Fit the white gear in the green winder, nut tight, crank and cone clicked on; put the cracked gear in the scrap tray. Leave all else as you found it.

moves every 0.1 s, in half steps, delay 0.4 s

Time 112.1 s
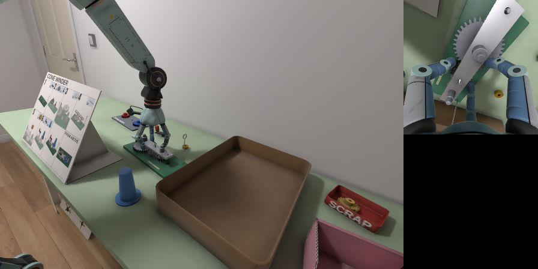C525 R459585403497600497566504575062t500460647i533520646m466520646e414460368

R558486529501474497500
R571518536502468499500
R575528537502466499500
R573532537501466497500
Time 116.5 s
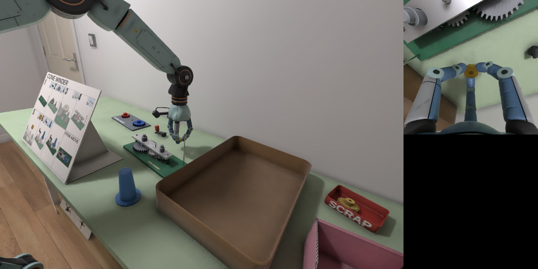C525 R481582413501600501506499600021t500482646i517510646m484509646e423475370

R463494470498480501500
R480500485499488503500
R492502494
hold
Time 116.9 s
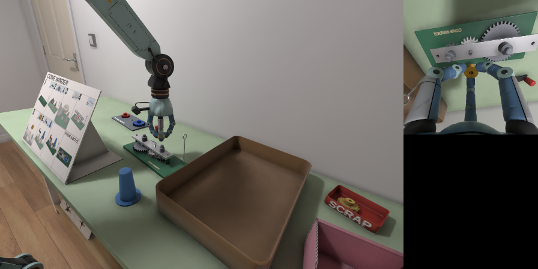C525 R466575400501600501479499598021t500482646i517510646m484509646e414456364

hold
hold
R502508499498500501500
R502516499496500501500
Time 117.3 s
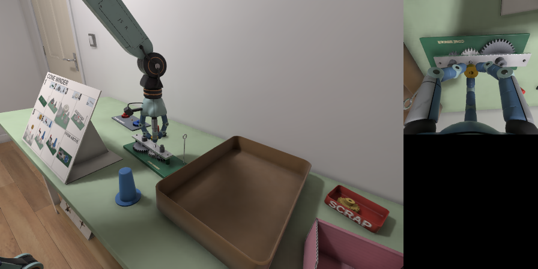C525 R462575397500600500472500596021t500482646i517510646m484509646e411451362

R502520499i484491491m515492492
R500518500
R500516500
R500516500
R500510500
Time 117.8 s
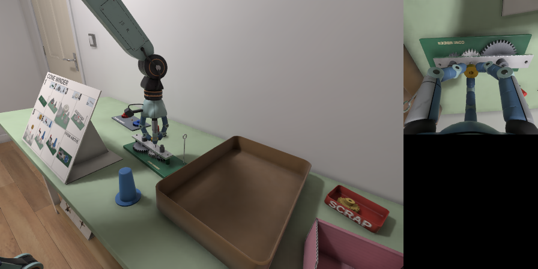C525 R462576397499600499472501596021t500482646i517510646m484509646e412453362

R500504500
hold
hold
R500502500500538500500
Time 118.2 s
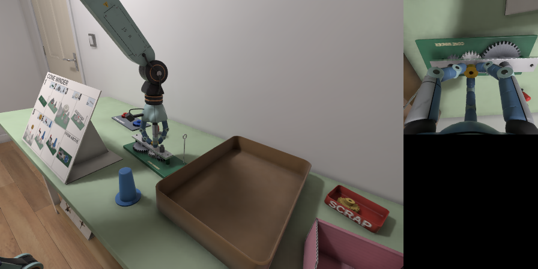C525 R462580397499600498472501596021t500482646i517510646m484509646e413455364

R500502500500578500500
R499502498500590500500
R497502499500592500500
R497502499500592500500
R497502499500586500500
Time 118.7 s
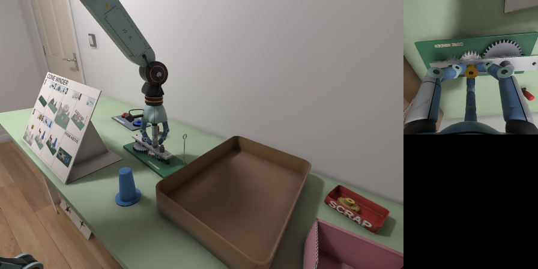C525 R462581397499600499484501599021t500482646i517509646m484510646e414456364

R498500501500552500500
R500500500500518500500
hold
hold
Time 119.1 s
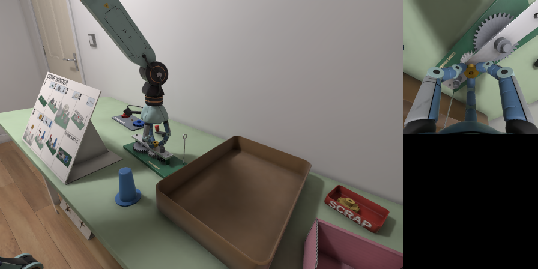C525 R462581397499600499551501586021t500482646i517509646m484510646e414455363

R498502501t500509496i488494494m511494495
Rt500503499i496498499m504498499
Rt500499500i501500500m499500500
Rt500497500i503501500m497501500
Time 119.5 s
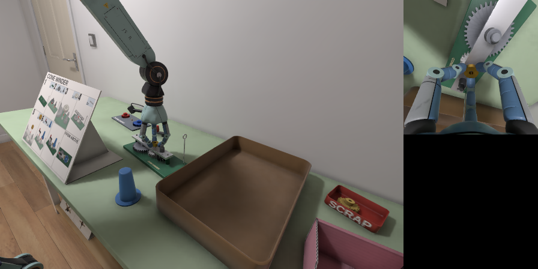C525 R462581397499600500569501572021t500482646i517509646m484510646e414455363

Rt500496500i503502500m497501500
Ri502501500
hold
Rt500499500
R500496500t500498500
R500480500i501501500m499501500
R501468502501500497500
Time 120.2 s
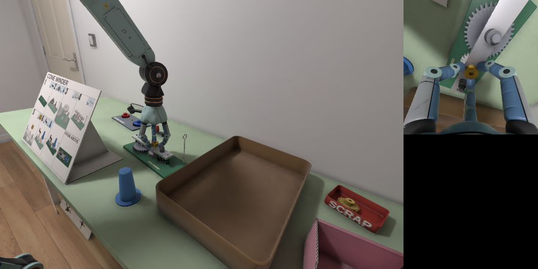C525 R462581397498600500569501572029t500478646i520511646m480511646e414455363

R501476502
R498490501499500498500m499500500
R500500500
hold
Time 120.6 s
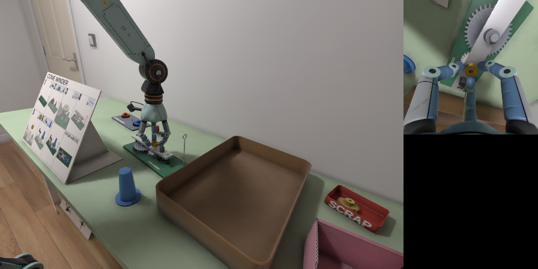C525 R462578397499600500569501572031t500476646i521512646m480512646e413454363

hold
hold
R500500500500450500500t500504500i496498500m504498500
R500500500500400500500
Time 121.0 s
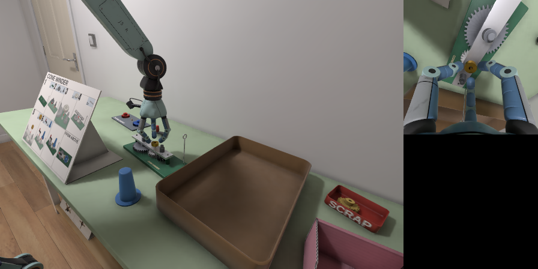C525 R462576397500600500569500572032t500476646i521512646m479512646e411452362

R500500500500386500500t500504500
R500500500500384500500t500504500i496498500m504498500
R500500500500382500500t500500501i499500500m501500500
R500500500500384500500t500509497i489493495m511493495
R500500500498382501500t500502500i498499500m502499500
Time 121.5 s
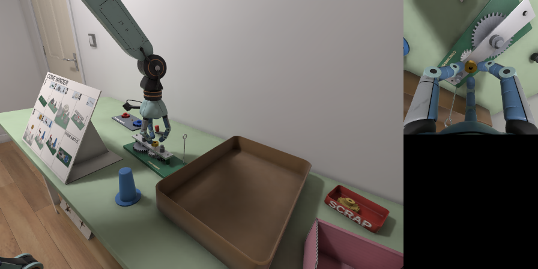C525 R462576397500600500538500593027t500479646i519511646m481511646e411452362

R500502500498390501500t500511495i487492493m513492493
R498512501500432500500t500498501i503502502m497502502
R500520500500486500500
R500516500500548500500t500495503
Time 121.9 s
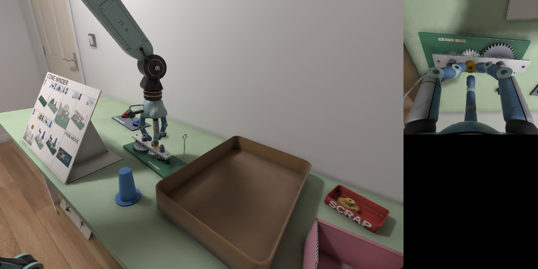C525 R462576397500600500452500588019t500482646i515509646m485509646e412452362

R500510500500594500500t500495503i504502503m495502503
R500510500500616500500t500494503i505503503m494503503
R500510500500620500500t500493504m493503504
R500510500500618500500t500492504i506504504m493503504
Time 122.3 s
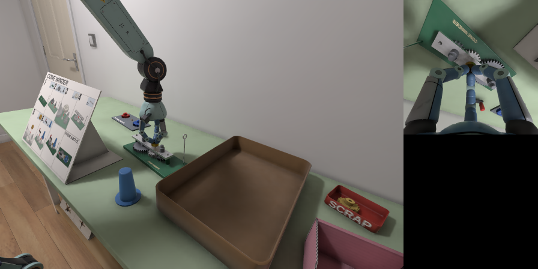C525 R462578397500600500416500554007t500488644i510506644m490506644e412453363

R500510500500620500500t500491504i507505504m492503504
R497512499500620500500t500490504i507505504m491504504
R497512499500618500500t500490504i507506504m491504504
R500512500501620502500t500498501i508506504m491504504
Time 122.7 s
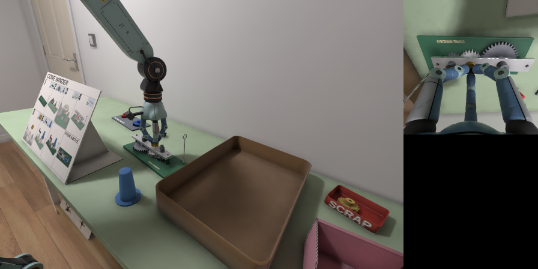C525 R462578397500600500478500598008t500488644i511506644m490507644e412453363

R500512500501620502500t500504498i509506504m490503504
R500512500500622500500t500505498i510506505
R500512500500620500500i510506505m489503505
R500512500500620500500i511507505m488503505
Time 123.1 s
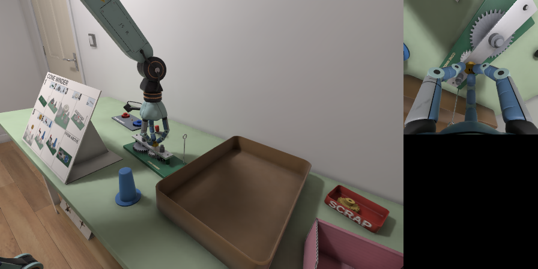C525 R462578397501600500563500578016t500479648i511507645m489508645e412453363

R500512500500618500500i512507505
R500512500500620500500m487503505
R499512498501620502500i513507505m487503505
R499512498501620502500m486503505
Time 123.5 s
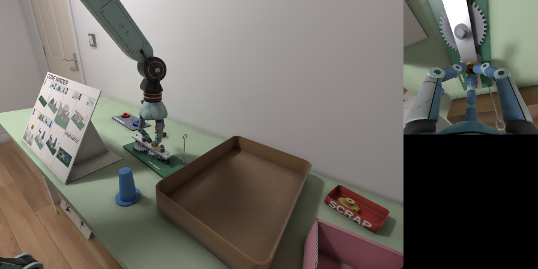C525 R462578397500600500600500499014t500483647i511507645m489508645e412453363

R497512499500620500500i513507505
R497512499500620500500m485503505
R499512498500618500500i513507505
R499512498500620500500m485503505
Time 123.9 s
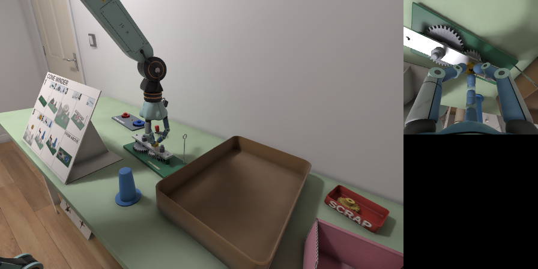C525 R462578397500600500562500422014t500483647i512508646m488508646e412453363

R498510501501612502500i506503503m485503506
R498502501500570500500i494496498m485504506
R498492501i491495497
R499492503i492496497m494503502
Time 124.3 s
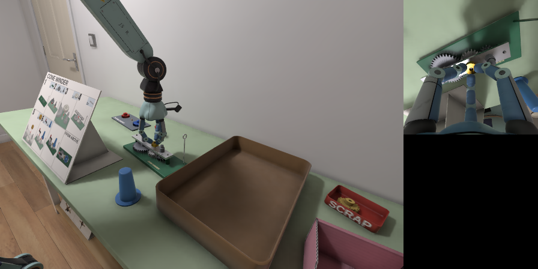C525 R462578397500600500489500401016t500483647i513508646m487508646e412453362

Ri495498498m508499497
Rm512497496
Rm510497496
R500500500500492500500
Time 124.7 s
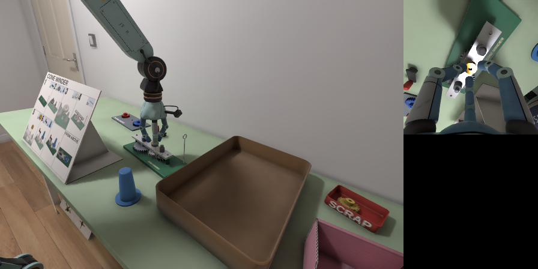C525 R462577397500600500432500427027t500483647i521512650m477509650e412453362

R500500500500452500500
R500500500501406502500
R500500500501388502500
R499502498500384500500
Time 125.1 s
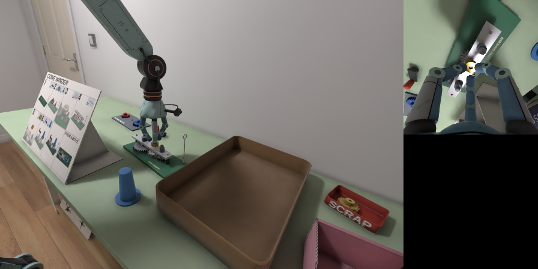C525 R462576397500600500432500427019t500483647i515509647m484509648e411452362

R499502498500384500500
R500500500500382500500
R500500500500384500500
R500500500500382500500
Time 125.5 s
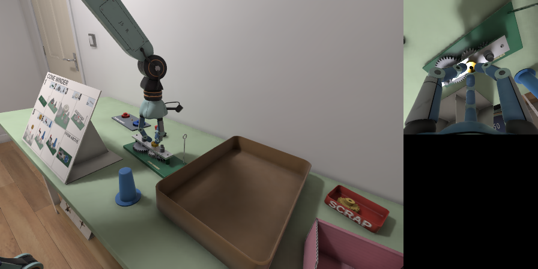C525 R462576397500600500484500401017t500483647i514509647m486508647e412452362

R500500500500384500500
R500500500500384500500
R500500500500382500500
R500500500500382500500
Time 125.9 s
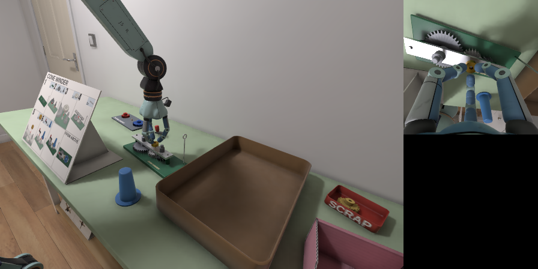C525 R462576397500600500567500426017t500483647i514509647m486508647e412452362

R500502500498384501500
R502502499498382501500
R500500500501384502500
R500500500501384502500
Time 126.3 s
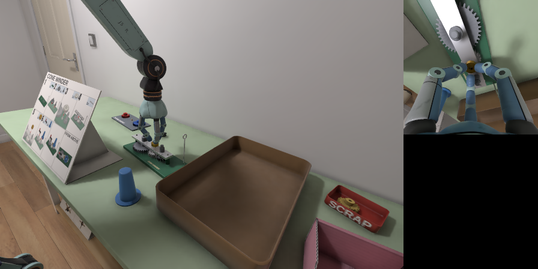C525 R462576397500600500600500495017t500483647i514509647m486508647e411452362

R500500500500382500500
R500500500500384500500
R500500500500380500500
R500500500500382500500
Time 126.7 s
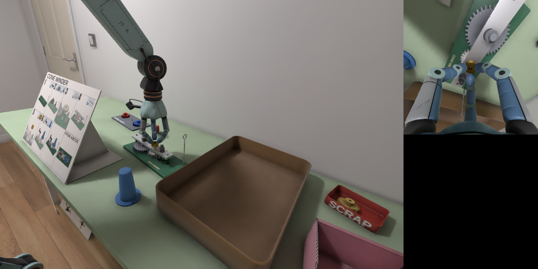C525 R462577397500600500567500574017t500483647i514509647m486508647e412453362

R500500500500384500500
R500500500500382500500
R500500500500382500500
R500500500500384500500
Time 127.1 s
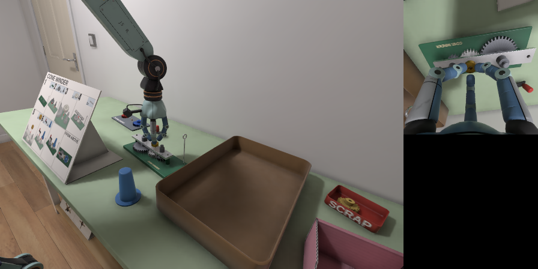C525 R462576397500600500472500596017t500483647i514509647m486508647e412453362

R500502500500382500500
R500502500500390500500
R500510500500432500500
R500520500500484500500
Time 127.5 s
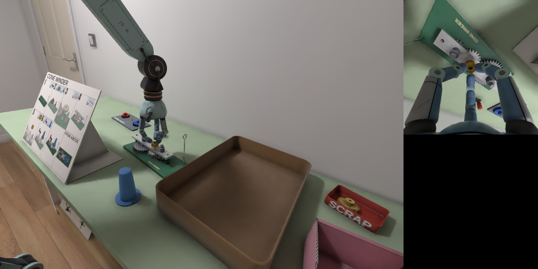C525 R462576397500600500408500538017t500483647i514509647m486508647e412453362

R500516500500546500500
R500510500500596500500
R500510500500616500500
R500510500500620500500
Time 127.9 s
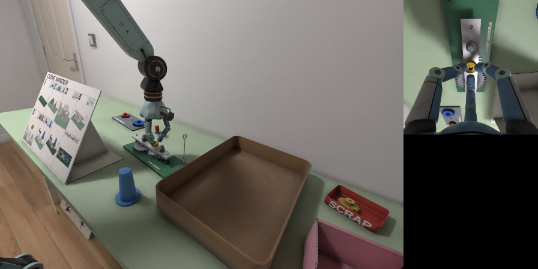C525 R462577397500600500406500466017t500483647i514509647m486508647e412453362

R500510500500620500500i500500501
R500508500500618500500
R502508499500620500500
R502510499500620500500t500501500
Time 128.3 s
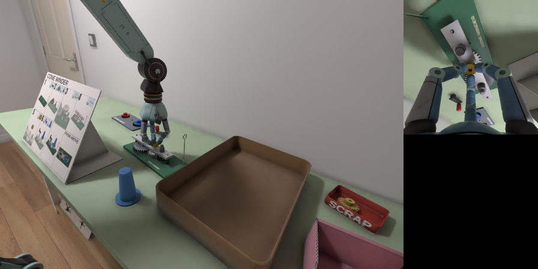C525 R462578397500600500402500522017t500483647i514508646m486508646e413454363

R500510500500620500500
R500508500498620501500
R499508498498620501500i500501501
R499508498500618500500
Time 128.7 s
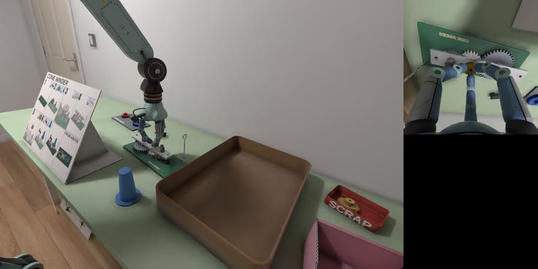C525 R462578397500600500456500590017t500483647i514508646m486509646e412454363

R499508498500618500500
R499508498500620500500
R499508498498620501500m500498500
R499508498498618501500
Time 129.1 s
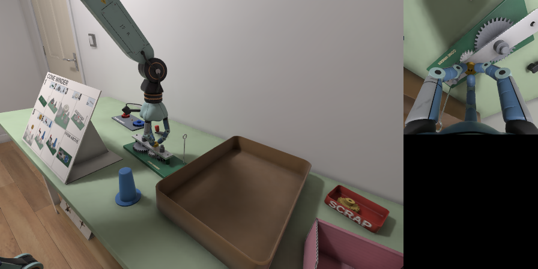C525 R462578397500600500544500590017t500484647i514508646m486509647e413454363

R499508498500618500500i500501501
R499508498500620500500
R497508499498620501500m500498500
R498508501498622501500
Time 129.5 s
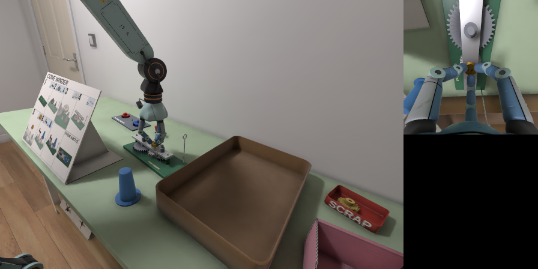C525 R462578397500600500598500522017t500484647i514508646m486509647e413454363

R498508501500620500500t500499500
R497508499500618500500i501501502
R497508499500620500500m501497500
R498508501500620500500
